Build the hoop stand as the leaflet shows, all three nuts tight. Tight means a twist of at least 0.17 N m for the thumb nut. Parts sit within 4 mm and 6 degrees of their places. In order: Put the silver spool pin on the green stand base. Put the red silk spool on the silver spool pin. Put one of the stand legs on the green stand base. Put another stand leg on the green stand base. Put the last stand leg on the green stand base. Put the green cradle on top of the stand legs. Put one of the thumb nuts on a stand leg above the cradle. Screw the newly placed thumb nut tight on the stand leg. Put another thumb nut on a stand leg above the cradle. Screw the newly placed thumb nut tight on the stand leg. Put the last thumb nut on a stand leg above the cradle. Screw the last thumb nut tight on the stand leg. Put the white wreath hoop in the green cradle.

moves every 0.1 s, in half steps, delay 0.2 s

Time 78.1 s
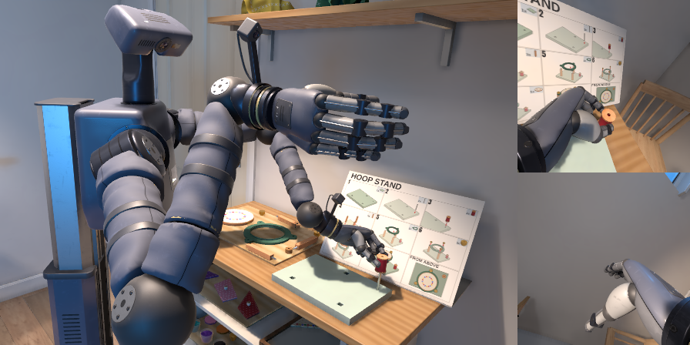C516 R538513370600500496496507400096t515488623i521606624m504606625r487607622l472604602e472573349 L586625487551557436422501438010t516470625i515435625m506455562r490457556l478458551e512551556

L500510500t500489497
L498510501
L499510503
L501512502
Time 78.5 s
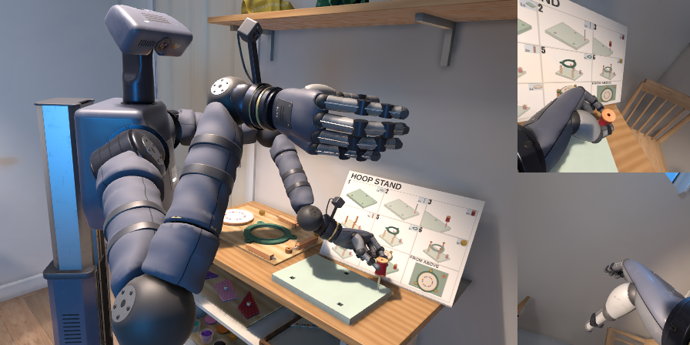C516 R538513370600500496496507400096t515488623i521606624m504606625r487607622l472604602e472573349 L587628486551557436422501438010t516470625i515435625m506455562r490457556l478458551e512553555

L501512502
L499510503
L499510503
L500512500
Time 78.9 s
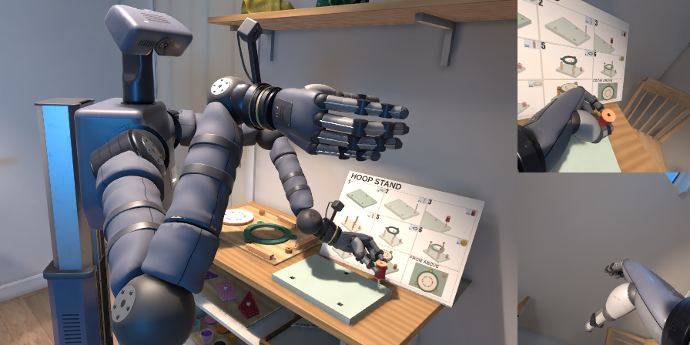C516 R538513370600500496496507400096t515488623i521606624m504606625r487607622l472604602e472573349 L587630487551557436422501438010t516470625i515434625m506455562r490457556l478458551e512555555

L500512500
L500510500
L499510503
L499510503
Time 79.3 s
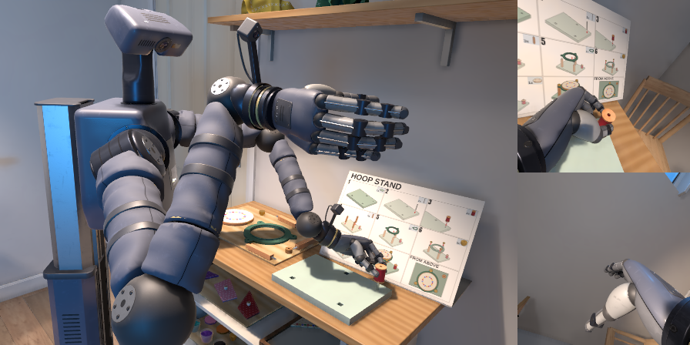C516 R538513370600500496496507400096t515488623i521606624m504606625r487607622l472604602e472573349 L587633487551557436422501438010t516470625i515434625m506455562r490457556l478458551e511557554

L501510502
L500512500
L498512501
L498510501
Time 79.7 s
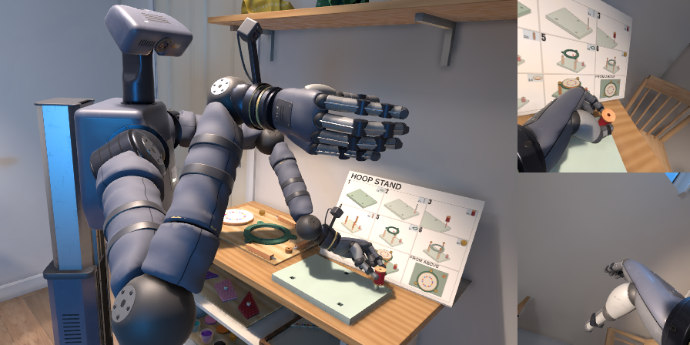C516 R538513370600500496496507400096t515488623i521606624m504606625r487607622l472604602e472573349 L587635487551557436422501438010t516470625i515434625m506455562r490457556l478458551e511558554

L501510502t499489497
L501510502
L498512501
L498512501
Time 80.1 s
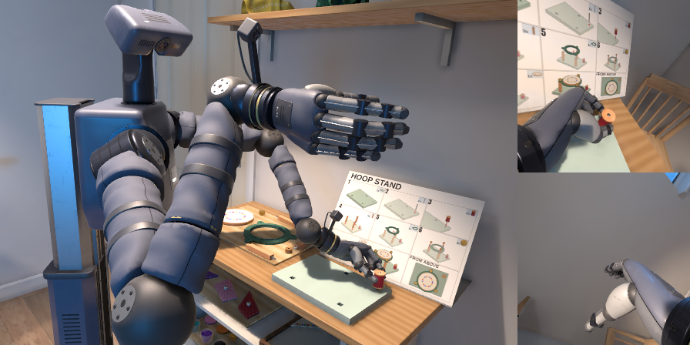C516 R538513370600500496496507400096t515488623i521606624m504606625r487607622l472604602e472573349 L587637488552557436422501438009t515470625i515434625m506455562r490457556l478458551e511560554

L501510502
L501506502
hold
hold
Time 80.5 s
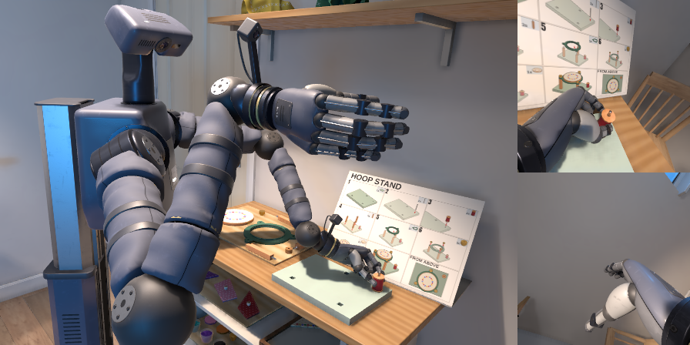C516 R538513370600500496496507400096t515488623i521606624m504606625r487607622l472604602e472573349 L587640488552557436422501438009t514469624i515434625m506455562r490457556l478458551e511562553

hold
L500500500t500494498i501506498
L498498501t500499500i500501500
L497494503t500501500i500499500
